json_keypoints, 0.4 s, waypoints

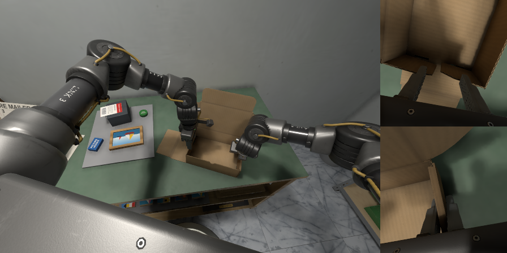R 543 -122 838, 40 -7 -91, -6 -100 5, 11. L 513 118 887, 1 -8 -100, -100 1 -1, 58. Base. Head 15 52. Camera 118 18 1516, 60 16 -79, 26 -97 0
{"right": {"points": [495.1, -113.2, 948.0, 544.1, -106.4, 837.6, 542.3, -137.4, 839.2]}, "left": {"points": [511.6, 126.7, 1006.9, 474.4, 118.0, 886.7, 551.9, 117.3, 887.7]}, "base": [0.0, 0.0, 0.000], "head": [0.262, 0.907]}

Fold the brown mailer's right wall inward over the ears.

{"right": {"points": [496.8, -110.1, 916.6, 545.2, -105.7, 805.6, 542.8, -138.7, 808.2]}, "left": {"points": [513.8, 127.8, 999.4, 475.1, 119.1, 879.6, 553.0, 118.4, 879.8]}}
